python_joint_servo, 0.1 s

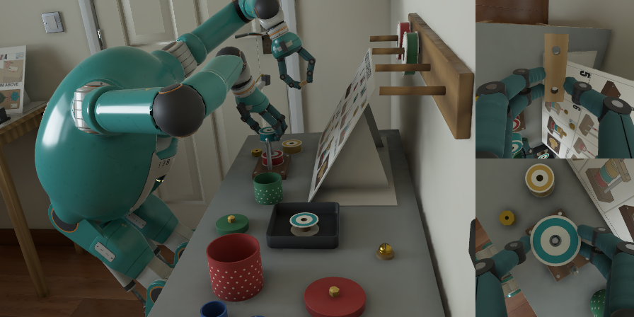R joints 117 63 -67 129 -94 69 -58, 433 -3 869, 21 42 -88, 90 -43 1, 50, tips 0 -34 145, 12 33 147, -12 33 146. L joints 140 90 -85 126 -85 82 71, 495 224 941, 38 -2 -92, 92 7 38, 18, tips 0 18 144, 12 -17 145, -12 -17 146. Torso joints 315. Base. Camera 735 -1157 1287, -30 88 -38, 95 27 -12
right.servo_j([2.045, 1.092, -1.161, 2.259, -1.644, 1.206, -1.010])
right.gripper.move(0.050)
right.move_thumb(0.000, -0.034, 0.145)
right.move_index(0.012, 0.033, 0.147)
right.move_middle(-0.012, 0.033, 0.146)
left.servo_j([2.442, 1.568, -1.478, 2.201, -1.486, 1.429, 1.242])
left.gripper.move(0.018)
left.move_thumb(0.000, 0.018, 0.144)
left.move_index(0.012, -0.017, 0.145)
left.move_middle(-0.012, -0.017, 0.146)
torso.move(0.315)
base.move(0.000, 0.000, 0.000)

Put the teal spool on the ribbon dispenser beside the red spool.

right.servo_j([2.007, 1.084, -1.183, 2.269, -1.699, 1.188, -1.001])
right.gripper.move(0.036)
right.move_thumb(0.000, -0.018, 0.142)
right.move_index(0.012, 0.020, 0.144)
right.move_middle(-0.012, 0.021, 0.144)
left.gripper.move(0.003)
left.move_thumb(0.000, -0.001, 0.136)
left.move_index(0.012, -0.002, 0.139)
left.move_middle(-0.012, -0.001, 0.140)
